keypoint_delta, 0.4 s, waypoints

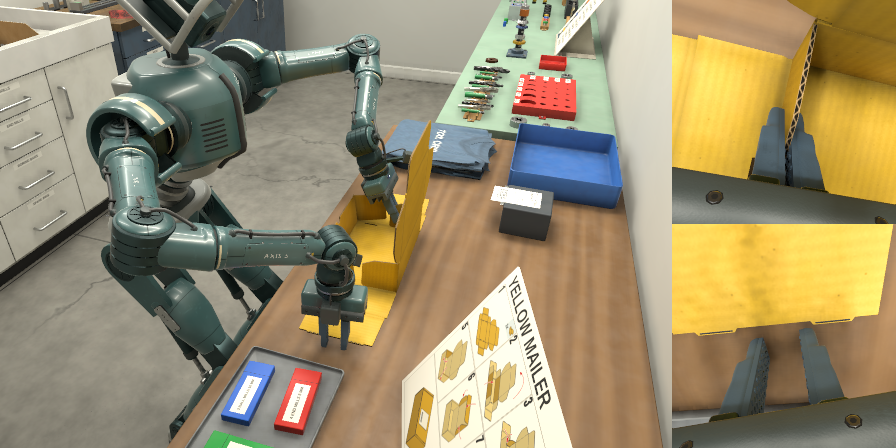R -3 733 735, 0 100 -2, 98 0 -20, 26. L 148 709 1130, 42 90 -14, -32 0 -95, 2. Base. Camera 746, 0 54 84, 100 0 0

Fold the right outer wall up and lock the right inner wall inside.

R486503522519503498527493494 L502506500497502506494502497 B500500500
